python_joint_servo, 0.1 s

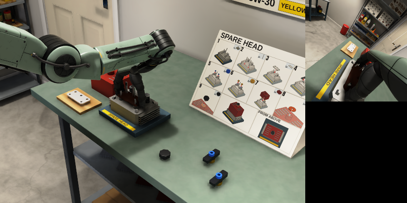R joints -4 50 37 37 -90 -95, 717 164 92, 0 0 -100, -14 99 0, 96, tips 19 -1 149, 30 114 150, 8 114 150, -13 48 74. Torso joints 752. Base. Camera 111 -810 785, 49 69 -53, 81 -58 0
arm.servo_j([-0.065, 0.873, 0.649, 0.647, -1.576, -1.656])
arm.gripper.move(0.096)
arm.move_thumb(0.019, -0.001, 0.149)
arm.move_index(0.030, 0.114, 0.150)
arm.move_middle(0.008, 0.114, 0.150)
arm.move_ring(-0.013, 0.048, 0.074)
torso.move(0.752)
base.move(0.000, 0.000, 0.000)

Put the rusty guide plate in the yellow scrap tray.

arm.servo_j([-0.065, 0.860, 0.715, 0.648, -1.618, -1.625])
arm.gripper.move(0.081)
arm.move_thumb(0.020, 0.026, 0.149)
arm.move_index(0.030, 0.101, 0.152)
arm.move_middle(0.007, 0.101, 0.150)
arm.move_ring(-0.014, 0.049, 0.072)
